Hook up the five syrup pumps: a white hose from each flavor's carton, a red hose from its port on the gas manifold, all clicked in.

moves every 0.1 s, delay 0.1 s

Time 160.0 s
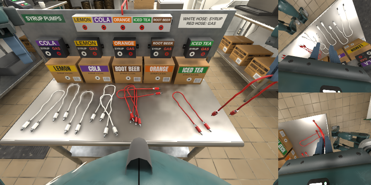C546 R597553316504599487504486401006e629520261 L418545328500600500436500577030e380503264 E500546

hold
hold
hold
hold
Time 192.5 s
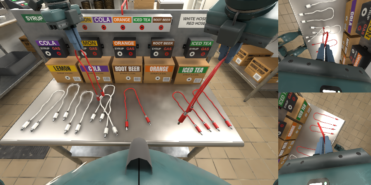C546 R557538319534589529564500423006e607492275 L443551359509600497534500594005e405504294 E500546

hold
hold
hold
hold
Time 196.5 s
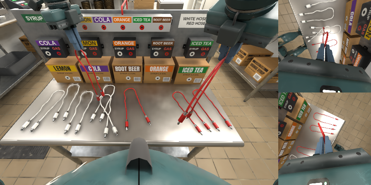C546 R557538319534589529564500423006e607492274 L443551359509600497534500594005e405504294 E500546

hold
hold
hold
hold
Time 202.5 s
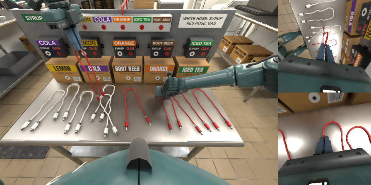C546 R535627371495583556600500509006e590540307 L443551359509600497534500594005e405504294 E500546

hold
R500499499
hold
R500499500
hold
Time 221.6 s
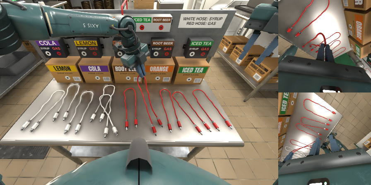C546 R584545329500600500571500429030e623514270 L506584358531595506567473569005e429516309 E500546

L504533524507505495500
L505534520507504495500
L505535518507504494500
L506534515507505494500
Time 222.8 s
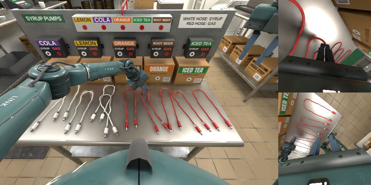C546 R584545329500600500571500429030e623514270 L513625373551586509578450538005e441554312 E500546

L503509499500504500500
L501504500
L500501499500501500500
L500500500
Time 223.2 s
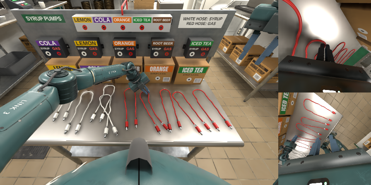C546 R584545329500600500571500429030e623514270 L514627373551586507579450535005e443556312 E500546

hold
hold
hold
L499500503502501502500
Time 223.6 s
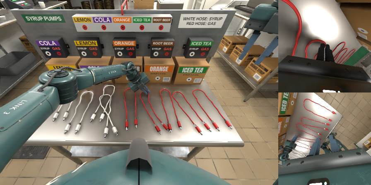C546 R584545329500600500571500429030e623514270 L514627373551586507579450534005e444556312 E500546

L499499507504503503500
L499499512506506505500
L498499515507508506500
L498499514507507505500
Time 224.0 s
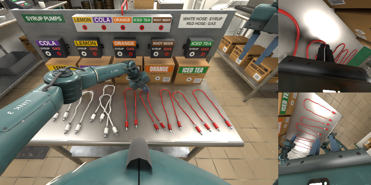C546 R584545329500600500571500429030e623514270 L514627378546588510585453524005e450556312 E500546

L499500510506504503500
R500500500 L500500505503502502500
hold
L500500500
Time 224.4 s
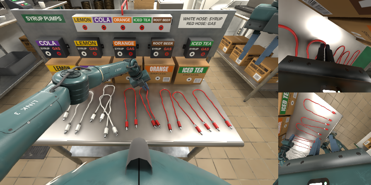C546 R584545329500600500571500429030e623514270 L513627380544589513587455518005e453556311 E500546

hold
hold
L500500499498499498500
L501500497496497497500
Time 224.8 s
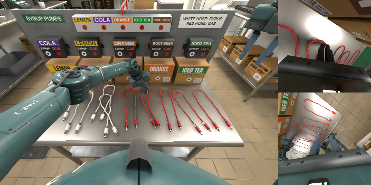C546 R584545329500600500571500429030e623514270 L513627380544589512587454519005e453556311 E500546

L501501496495495496500
L502501496494495495500
L501500496494495496500
L501500497495496496500
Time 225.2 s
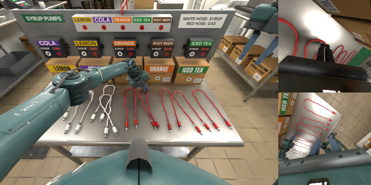C546 R584545329500600500571500429030e623514270 L514627378549587508582451529005e452557311 E500546

hold
L500500499
hold
hold
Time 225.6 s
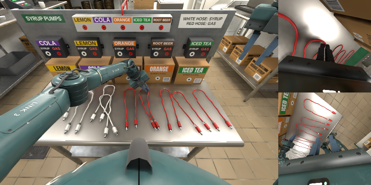C546 R584545329500600500571500429030e623514270 L514627378551586507580450532005e451558311 E500546

L500500500500500500525
hold
hold
hold
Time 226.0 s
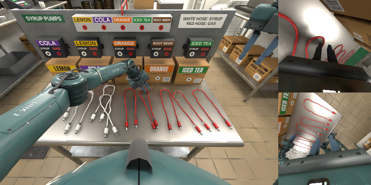C546 R584545329500600500571500429030e623514270 L514627378551586507580450532027e451558311 E500546

hold
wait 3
L500499500
L499494500
L498488498
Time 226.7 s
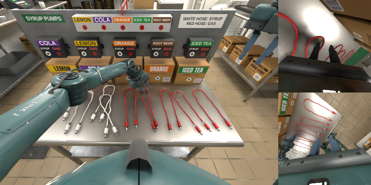C546 R584545329500600500571500429030e623514270 L514626378551586507580450532030e450557311 E500546

L495480494501499502500
L493475488501498506500
L493481478502497512500e478462505
L494493468504496518500e490456504
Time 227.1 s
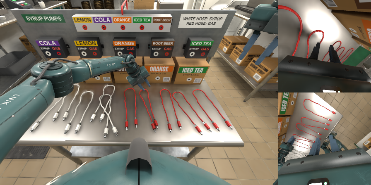C546 R584545329500600500571500429030e624514270 L512618374545589509583455533030e442550313 E500546

L493502460505496523500
L492505456506496525500
L493505459506497525500
L494504464505498522500
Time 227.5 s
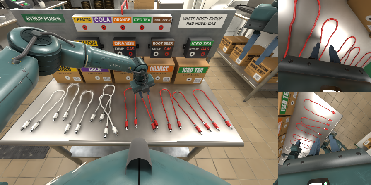C546 R584545329500600500571500429030e623514270 L508618355507598521593486535030e446528313 E500546

L495503474504499515500
L497502484502500509500
L499501493501500505500e505500499
hold
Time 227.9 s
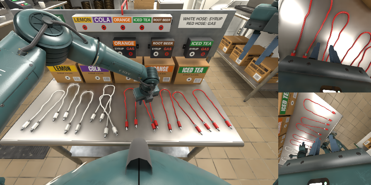C546 R584545329500600500571500429030e623514270 L506619347491597525594499535030e453523312 E500546

hold
hold
L503507501499500500500
L506514502
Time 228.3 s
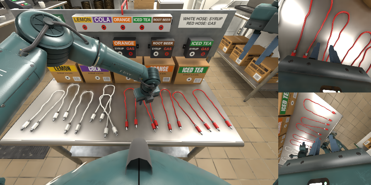C546 R584545329500600500571500429030e623514270 L507620347491596525594500535030e453525312 E500546

L506519501499499500500e506519502
L505521501e502526503
L503520501
L501515501
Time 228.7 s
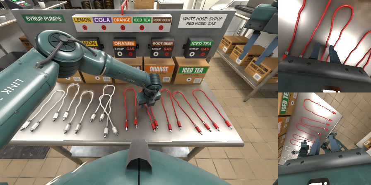C546 R584545329500600500571500429030e624514270 L509629348490597524593500536030e455534313 E500546

L500508500
L500502500
hold
hold
L500502500499500500476
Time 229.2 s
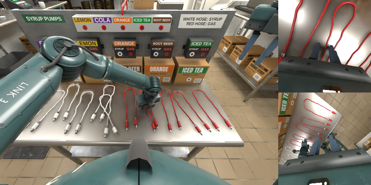C546 R584545329500600500571500429030e624514270 L509630348491597524593500536030e456536313 E500546

hold
L499502500500500500500
hold
hold
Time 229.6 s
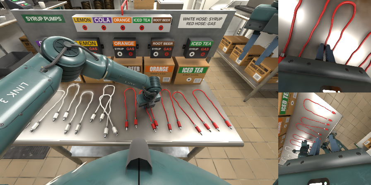C546 R584545329500600500571500429030e624514270 L509630348491597524593500536005e455536313 E500546

hold
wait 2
L499498500496500499500
L499494500492500497500
L499489500489502496500
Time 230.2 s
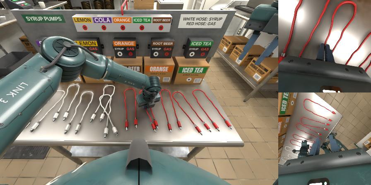C546 R584545329500600500571500429030e623514270 L509630348492598520593500536005e453536313 E500546

L499488499488505496500
L497491499491510497500
L495494499495513498500
L494498499499515499500
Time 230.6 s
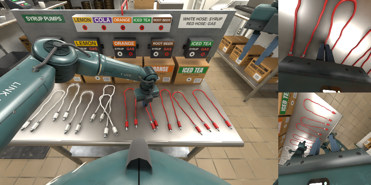C546 R584545329500600500571500429030e624514270 L508626348498600506597500526005e448537314 E500546

L494502499503515501500
L496507500508511502500
L497511501512507501500
L499511500512503501500
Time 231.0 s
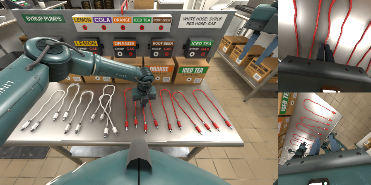C546 R584545329500600500571500429030e624514270 L506627347499599514600500507005e446536314 E500546

L500508500510501500500
L500504500
L500501500
hold
